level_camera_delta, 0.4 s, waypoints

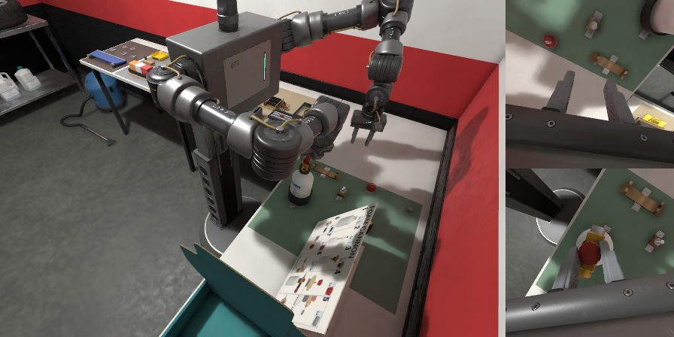R 197 651 667, -8 91 41, 98 -1 20, 28. L 408 635 731, 0 100 -1, -95 0 33, 42. Base. Camera 907, -1 73 68, 100 1 0

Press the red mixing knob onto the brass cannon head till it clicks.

R499496500499500500472 L499499500 B500500500
